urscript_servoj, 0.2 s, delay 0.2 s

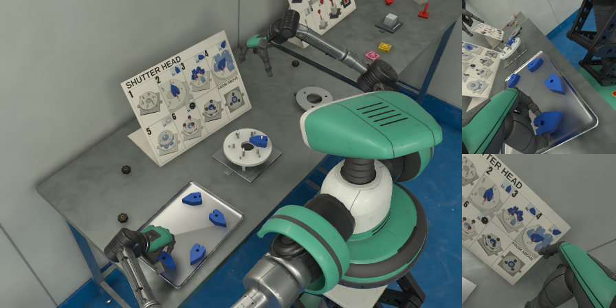R joints 81 57 -46 99 -117 89 -149, 578 -292 221, -1 0 -100, 100 0 -1, 96, tips 15 -12 123, 23 106 124, 6 106 125, -10 40 66, -21 39 60. L joints 68 90 -71 109 122 -66 -76, 391 329 25, 1 1 -100, -10 100 1, 18, tips 15 -22 124, 15 -67 125, 7 -44 68, -9 -40 60, -21 -40 54. Torso joints 222. Base. Camera -148 669 1152, 43 -50 -75, -75 -66 0
servoj([1.4192, 0.9948, -0.8074, 1.7239, -2.0337, 1.5550, -2.5982]) # right
rq_move(0) # right
set_thumb([0.015, -0.012, 0.123]) # right
set_index([0.023, 0.106, 0.124]) # right
set_middle([0.006, 0.106, 0.125]) # right
set_ring([-0.010, 0.040, 0.066]) # right
set_little([-0.021, 0.039, 0.060]) # right
servoj([1.1906, 1.5740, -1.2360, 1.9108, 2.1318, -1.1556, -1.3257]) # left
rq_move(207) # left
set_thumb([0.015, -0.022, 0.124]) # left
set_index([0.015, -0.067, 0.125]) # left
set_middle([0.007, -0.044, 0.068]) # left
set_ring([-0.009, -0.040, 0.060]) # left
set_little([-0.021, -0.040, 0.054]) # left
set_torso([0.222])
set_base([0.000, 0.000, 0.0000])

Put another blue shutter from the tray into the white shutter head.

servoj([1.4186, 0.9964, -0.8066, 1.7248, -2.0326, 1.5543, -2.5985]) # right
servoj([1.2221, 1.5862, -1.1909, 1.9520, 2.1283, -1.1812, -1.2263]) # left
rq_move(245) # left
set_thumb([0.016, -0.037, 0.121]) # left
set_index([0.017, -0.054, 0.122]) # left
set_middle([0.007, -0.044, 0.064]) # left
set_ring([-0.010, -0.041, 0.057]) # left
set_little([-0.021, -0.041, 0.052]) # left
set_base([0.000, 0.000, -0.0003])
